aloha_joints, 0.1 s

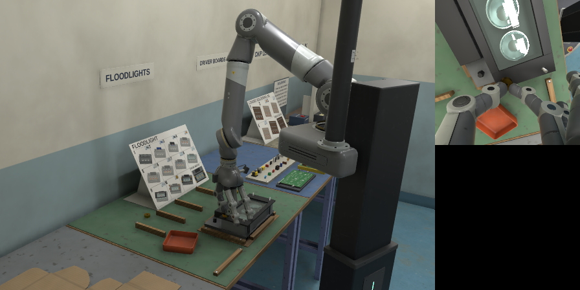R joints -15 54 19 130 85 -18 131, 350 205 113, 0 0 -100, -100 -1 0, 1, tips 0 -12 175, 30 104 172, 0 12 177, -30 101 173. Torso joints 988. Base. Camera -789 1114 830, 76 -57 -31, -59 -81 4
[-0.269, 0.946, 0.335, 2.271, 1.488, -0.315, 2.281, 0.01, 0.000, -0.012, 0.175, 0.030, 0.104, 0.172, 0.000, 0.012, 0.177, -0.030, 0.101, 0.173, 0.988, 0.000, 0.000, 0.000]

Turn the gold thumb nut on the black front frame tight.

[-0.244, 0.962, 0.358, 2.267, 1.489, -0.350, 2.459, 0.10, 0.000, -0.021, 0.176, 0.030, 0.122, 0.159, 0.000, 0.019, 0.178, -0.030, 0.121, 0.160, 0.990, 0.000, 0.000, 0.000]
